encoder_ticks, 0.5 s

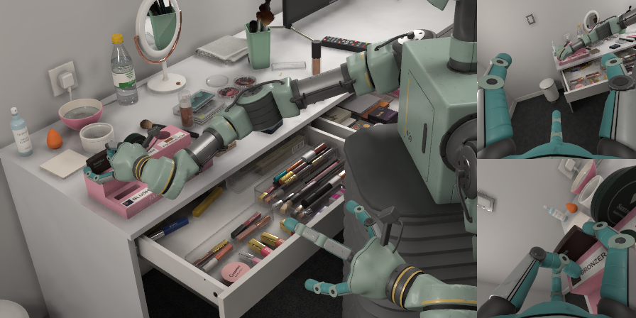R joints 71 14 -86 57 25 -109 -45, 771 -283 118, 68 -72 -10, -8 6 -100, 76, tips 0 28 103, 47 27 146, -49 28 147. L joints 1 33 50 140 -97 94 -125, 344 267 258, 61 -79 -7, -76 -61 22, 142, tips 0 82 147, 71 -41 147, -71 -41 147. Torso joints 255. Base. Camera 482 1070 953, -2 -83 -55, -100 7 -6
2859,2206,1067,2696,2331,811,1534,76,0,28,103,47,27,146,-49,28,147,2054,2424,2617,3641,940,3120,630,142,0,82,147,71,-41,147,-71,-41,147,255,0,0,2048

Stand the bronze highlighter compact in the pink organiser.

2828,2257,1210,2936,2523,548,1415,76,0,28,103,48,26,146,-49,28,147,2054,2424,2618,3641,940,3120,630,142,0,82,147,71,-41,147,-71,-41,147,255,0,0,2048
